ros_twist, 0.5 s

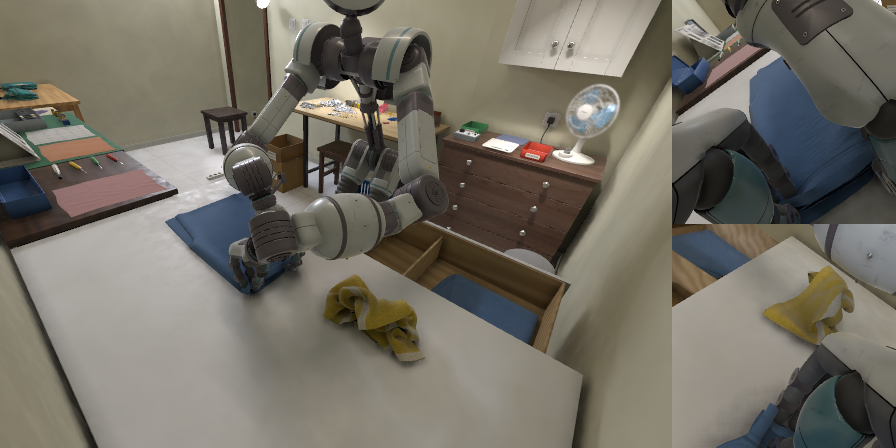R 650 245 174, -1 -7 -100, 0 100 -7, 16, tips 21 35 153, 30 70 155, 6 73 155. L 773 243 177, 1 -6 -100, -1 100 -6, 7, tips 22 -44 154, 30 -71 155, 6 -72 155. Base. Camera 1079 752 736, -65 -52 -55, -65 76 5

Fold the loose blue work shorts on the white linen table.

right_twist: {linear: {x: -0.001, y: -0.005, z: -0.001}, angular: {x: 0.00, y: 0.00, z: 0.00}}
right_gripper: {position: 0.000}
right_thumb: {thumb_x: 0.001, thumb_y: -0.004, thumb_z: 0.001}
right_index: {index_x: 0.000, index_y: -0.011, index_z: 0.000}
right_middle: {middle_x: 0.000, middle_y: -0.017, middle_z: 0.000}
left_twist: {linear: {x: 0.000, y: -0.006, z: 0.000}, angular: {x: 0.00, y: 0.00, z: 0.00}}
left_gripper: {position: 0.000}
left_thumb: {thumb_x: 0.000, thumb_y: -0.014, thumb_z: -0.004}
left_index: {index_x: 0.000, index_y: 0.003, index_z: -0.002}
left_middle: {middle_x: 0.000, middle_y: 0.006, middle_z: -0.002}
cmd_vel: {linear: {x: 0.000, y: 0.000}, angular: {z: 0.000}}
